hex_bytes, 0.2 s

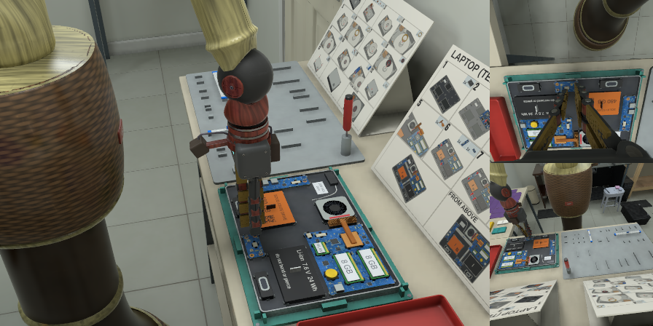R -13 622 734, 1 100 0, -19 0 98, 15. Camera 1539, -3 56 83, 100 5 0

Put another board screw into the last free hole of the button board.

7B1AAD7D380A7FD65DE1A
